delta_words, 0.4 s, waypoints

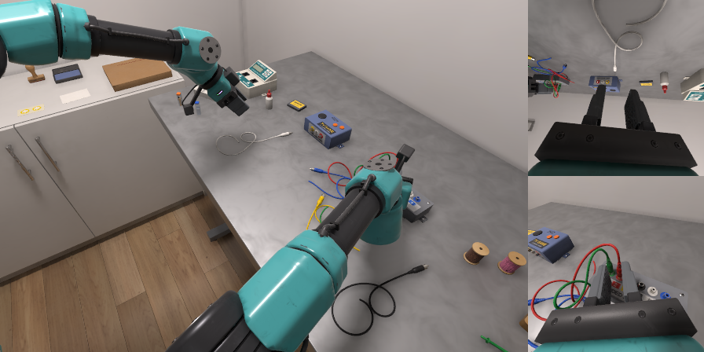R 297 499 495, 45 24 86, 89 -11 -44, 20. L -66 436 695, 59 80 14, -22 -1 98, 32. Camera 567, 0 72 70, 100 0 0

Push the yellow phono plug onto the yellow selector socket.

R left 19 up 21 near 18 tipnear 11 ccw 10 tipright 9 L right 0
